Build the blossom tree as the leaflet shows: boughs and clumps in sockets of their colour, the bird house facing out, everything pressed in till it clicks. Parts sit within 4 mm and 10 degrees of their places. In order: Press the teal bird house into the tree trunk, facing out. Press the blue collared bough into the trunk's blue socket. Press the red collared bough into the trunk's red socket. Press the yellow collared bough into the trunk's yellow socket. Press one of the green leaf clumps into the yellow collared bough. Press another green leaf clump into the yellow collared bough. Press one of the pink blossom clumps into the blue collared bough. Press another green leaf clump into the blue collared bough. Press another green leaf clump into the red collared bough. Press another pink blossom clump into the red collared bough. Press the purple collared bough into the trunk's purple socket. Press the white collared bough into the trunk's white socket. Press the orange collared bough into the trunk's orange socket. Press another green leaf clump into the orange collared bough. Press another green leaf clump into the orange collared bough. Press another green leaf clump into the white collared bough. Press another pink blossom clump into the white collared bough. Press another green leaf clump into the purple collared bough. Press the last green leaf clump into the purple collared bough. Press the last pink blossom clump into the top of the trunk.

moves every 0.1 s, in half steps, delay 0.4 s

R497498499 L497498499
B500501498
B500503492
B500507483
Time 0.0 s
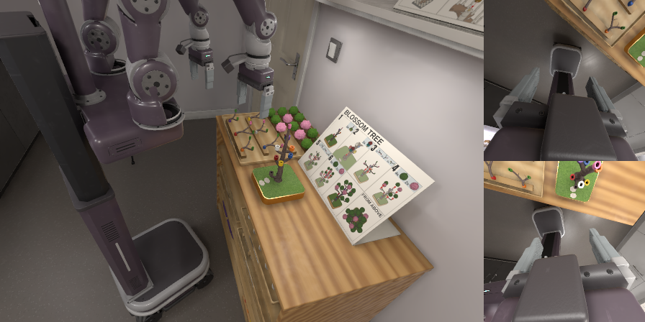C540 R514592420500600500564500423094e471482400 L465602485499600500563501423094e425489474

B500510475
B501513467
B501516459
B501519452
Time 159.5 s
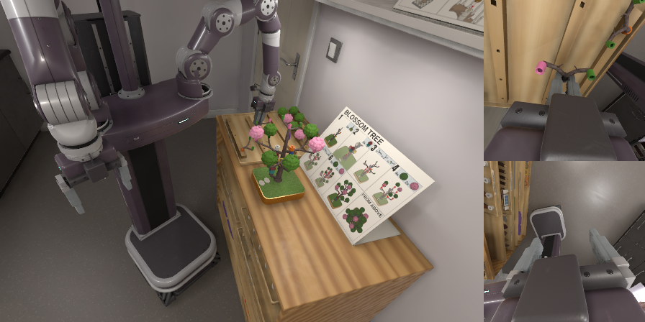C540 R429611342500600500430500429094e405503384 L526656503484599497405484474013e517532496

L495426429503534496500
L496434431501536497500
L497438435501536497500
L497442435500534496500
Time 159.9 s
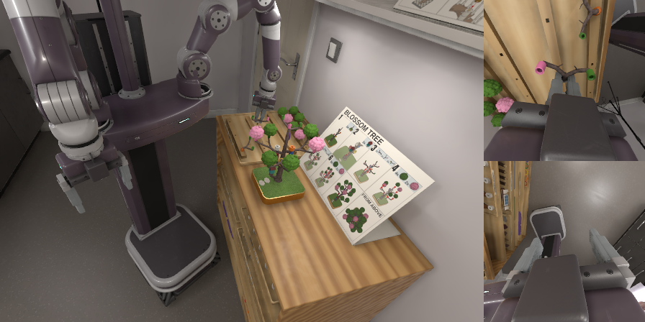C540 R429611342500600500430500429094e405503384 L526644493486599502402486514013e511521485

L498446432500534496500
L498450432500534496500
L500450431500536496500
L501452428500536496500
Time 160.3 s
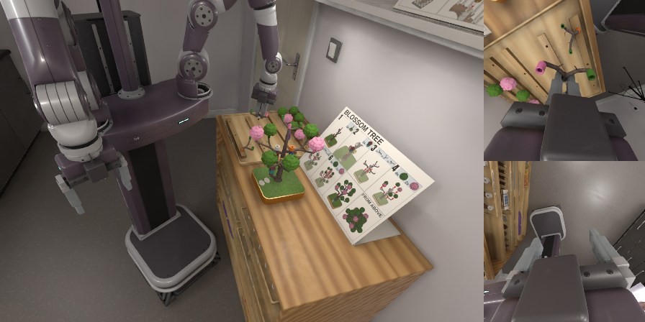C540 R429611342500600500430500429094e405503384 L525630479491599508409489541013e500510472

L502456426499536494500
L503460423499534494500
L505464422499534494500
L507470419499536494500
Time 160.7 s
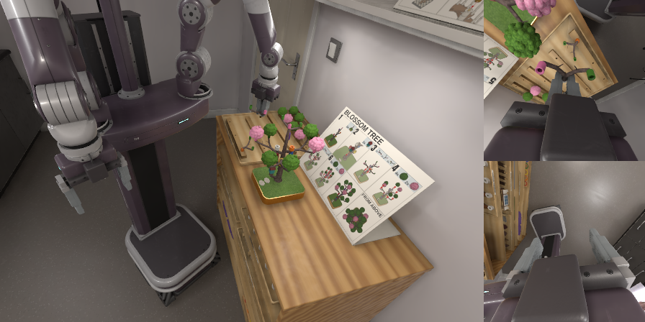C540 R429611342500600500430500429094e405503384 L525619464498599512424491564013e489504464

L508478416497534493500
L513490412495534494500
L515504413495536494500
L517520421495534494500
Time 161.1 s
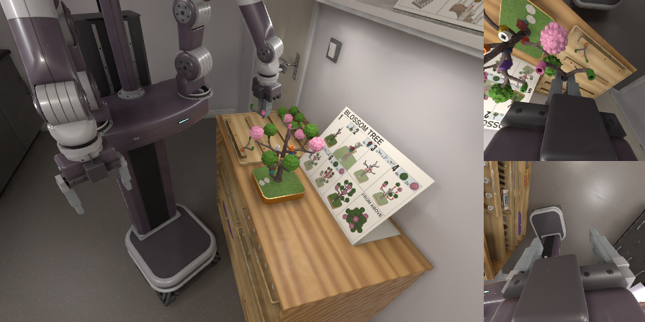C540 R429611342500600500430500429094e405503384 L526612449506599512441493581013e483502460

L520532430495530494500
L517530452496522495500
L510522471496514497500
L505512487
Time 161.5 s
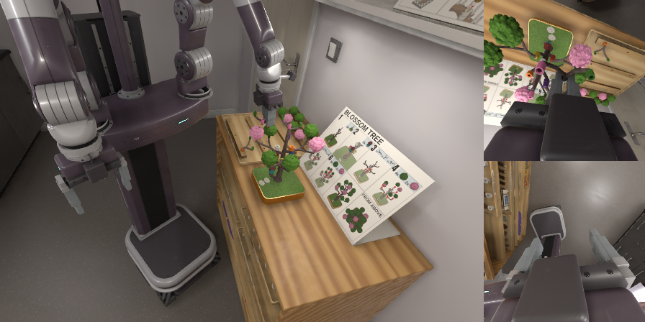C540 R429611342500600500430500429094e405503384 L529612430514599508465497594013e483503454

L501502497499502498500
hold
hold
hold
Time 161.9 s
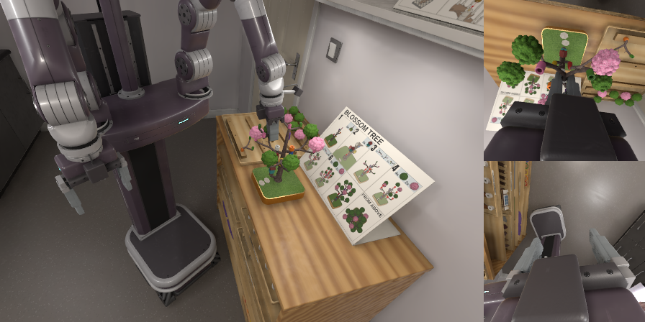C540 R429611342500600500430500429094e405503384 L532618420517599504480500598013e489507446

hold
L499500503
L500500504
hold
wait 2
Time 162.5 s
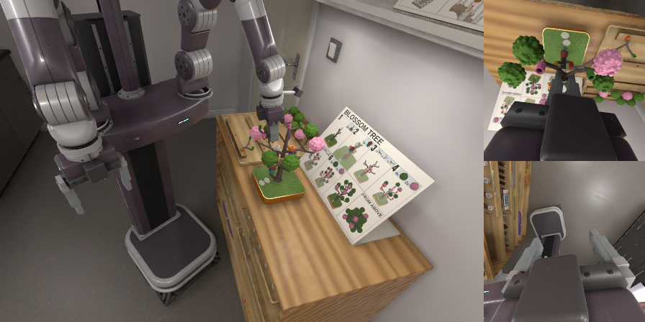C540 R429611342500600500430500429094e405503384 L532618420517598504480500598013e489507446

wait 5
L508500503
L520504504
L522510505
L520514504502502499500
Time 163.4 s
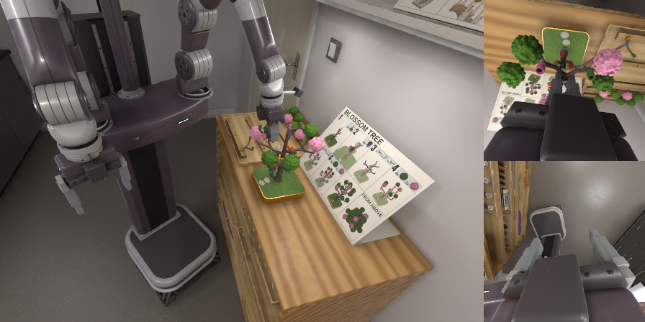C540 R429611342500600500430500429094e405503384 L532618420517598504480500598013e489507446

L509516505
L501516502500500500500
L498516501
L498516501
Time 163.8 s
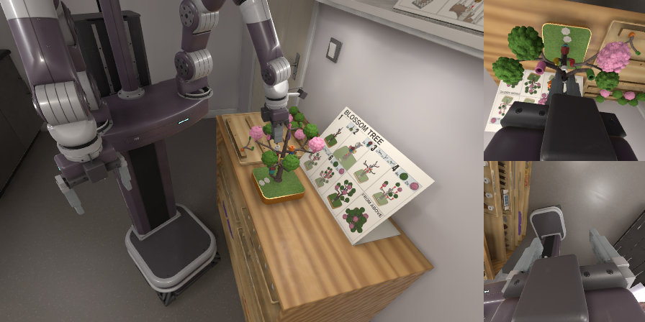C540 R429611342500600500430500429094e405503384 L537621421517599504481499598013e493509445

hold
hold
L499504503500500500510
L499504503500500500506
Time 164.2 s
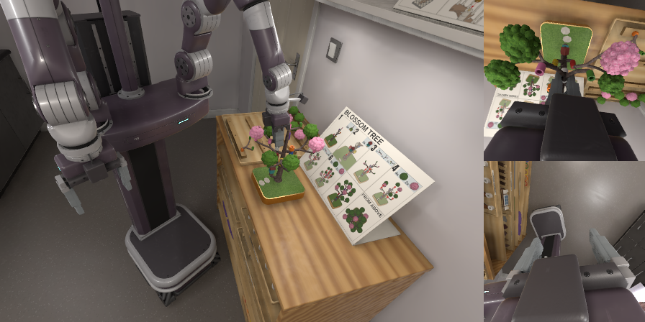C540 R429611342500600500430500429094e405503384 L537624421517599504481499598013e495511443

hold
hold
L498496501
L496486502500498500500
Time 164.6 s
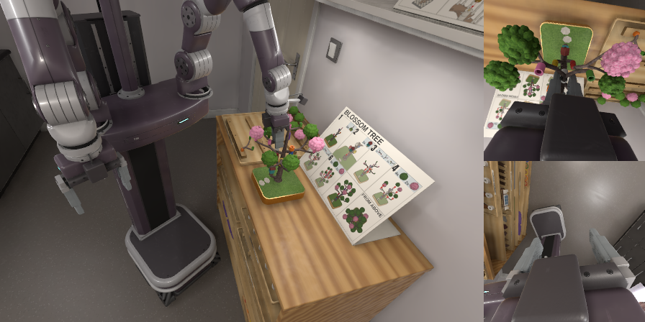C540 R429611342500600500430500429094e405503384 L537625421517598504481499598018e495511443

L496480502
L498484501500498500500
L498490501
hold
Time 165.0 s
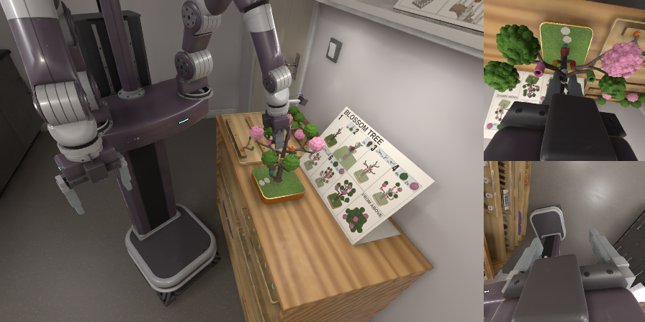C540 R429611342500600500430500429094e405503384 L537624421517599504480499598019e495511444

hold
L499500503500500500481
hold
hold
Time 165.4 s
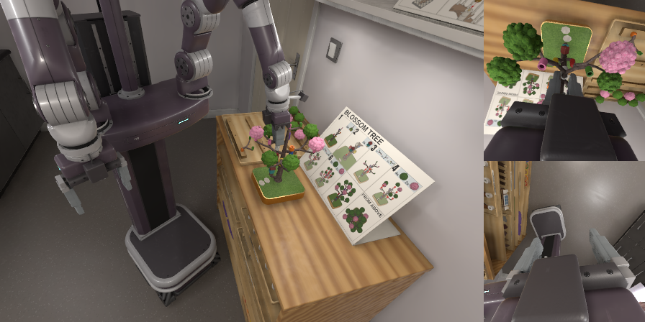C540 R429611342500600500430500429094e405503384 L537622421517599505479499598019e493510444

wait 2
L499506503
L498514501
L499520503
L499524503
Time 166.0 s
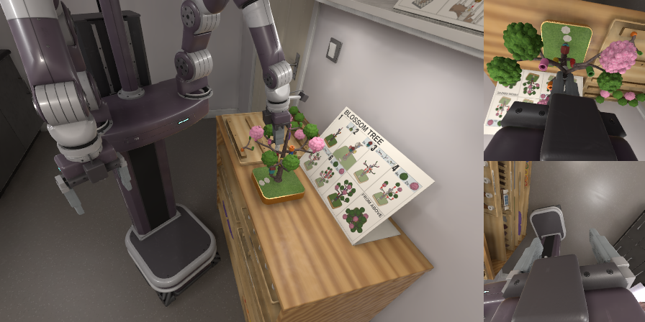C540 R429611342500600500430500429094e405503384 L537622421517599505479499598008e493510444

L499524503
hold
hold
L499508503
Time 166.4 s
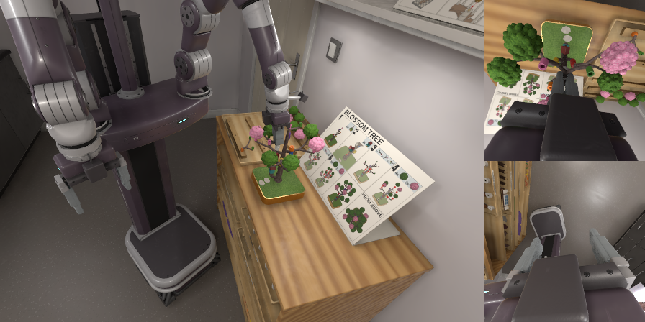C540 R429611342500600500430500429094e405503384 L537622421517598504479499598008e494510444

L496494502
L496492502
hold
hold
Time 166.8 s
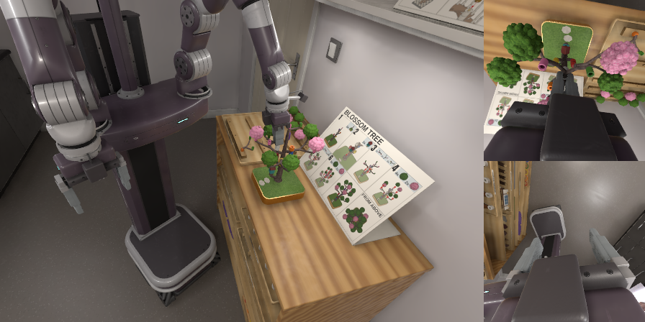C540 R429611342500600500430500429094e405503384 L537622421517598504479500598008e494510444

hold
L498492501500500500514
hold
hold
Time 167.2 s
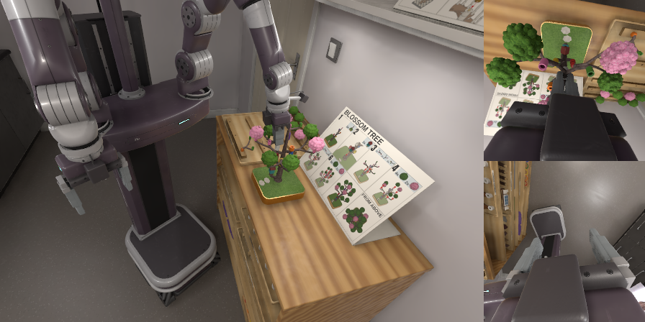C540 R429611342500600500430500429094e405503384 L537622421516599505479499598008e493510444

hold
L498496501
L496480500
L490462503500498500500
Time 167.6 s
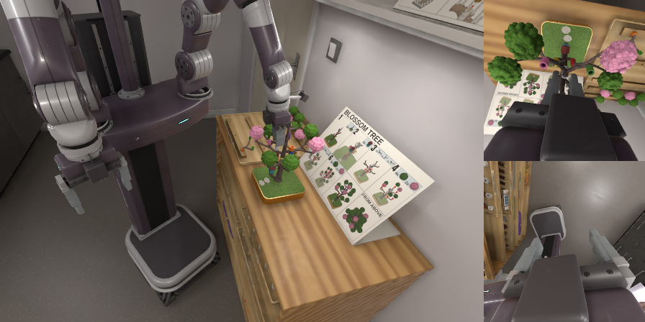C540 R429611342500600500430500429094e405503384 L537621421517599505480499598022e493510444

L477452513500488504500
L465450524503480510500
L459464531503476512500
L460478533503468512500
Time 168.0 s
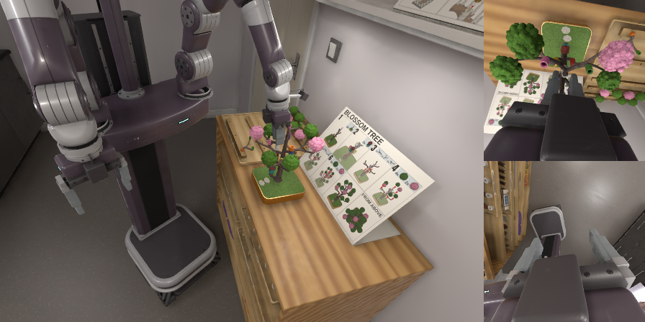C540 R429611342500600500430500429094e405503384 L537619420516599505479499598022e490507446

L476490523498442505500
L491496509494414496500
L497500504494402492500
L498500501494400492500
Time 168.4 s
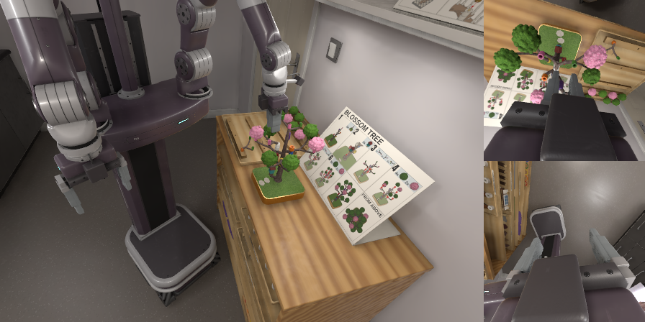C540 R429611342500600500430500429094e405503384 L529609426510599508464496593022e484503452

L498498501494400492500
L498498501494400492500
L498498501491400491500
L499498503491402491500
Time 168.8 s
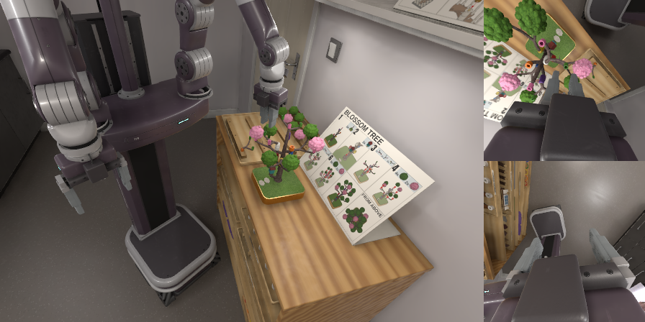C540 R429611342500600500430500429094e405503384 L527609428507599509415501553022e483503452

L499500503494400492500
L495500504495406494503
L480498519498432501500
L463498534500456509500
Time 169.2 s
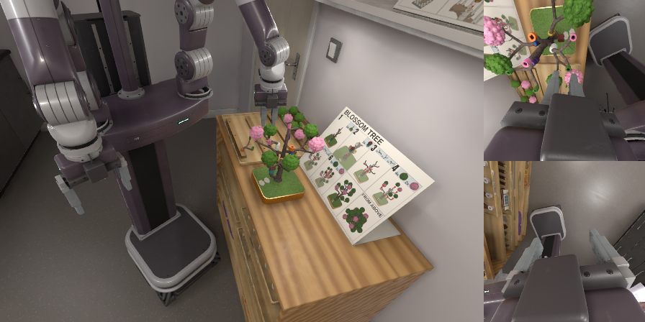C540 R429611342500600500430500429094e405503384 L527609427507599509403509478022e483503453

L457502541500470513500
L459506540500472513500
L461510539501472515500
L461514539501472515503
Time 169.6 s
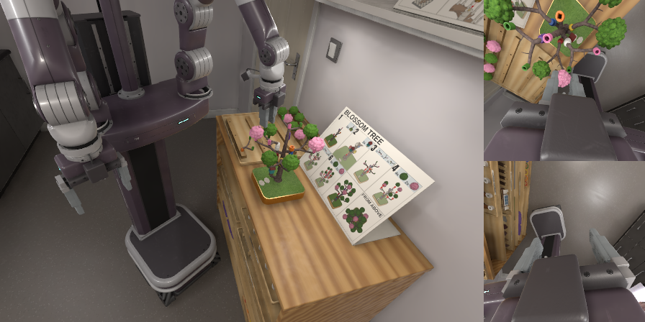C540 R429611342500600500430500429094e405503384 L525609430503599511433510426025e482503454

L465514537500474513500
L469512533498478510500
L475510526499484507500
L482508518499488507500
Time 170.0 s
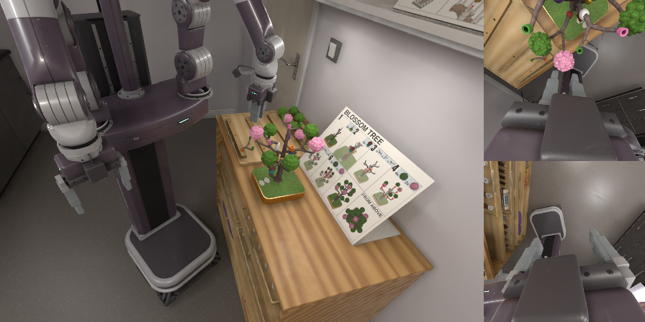C540 R429611342500600500430500429094e405503384 L516610439490599510451503413028e481502458

L491504509
hold
hold
hold
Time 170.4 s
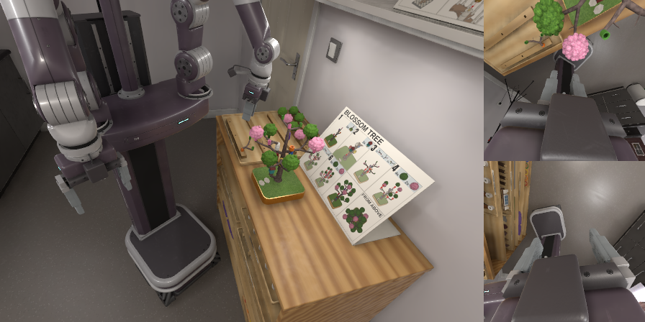C540 R429611342500600500430500429094e405503384 L510613445482598506465499406028e481502460

R498490501e501490497 L498490501
R498478501e501476497 L498478501
R498464501e501464497 L501464502e505462497
R499454503e500454500 L501452502e504450498
